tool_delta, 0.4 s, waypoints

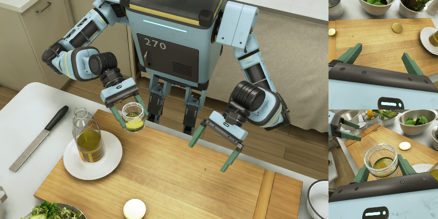R -87 762 610, 51 44 -74, -82 0 -57, 71. L 136 779 486, -53 64 -55, -72 1 70, 110. Camera 1910, 1 76 65, 100 -1 0

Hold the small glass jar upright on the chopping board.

R492489594499500500490 L495468490505497497500
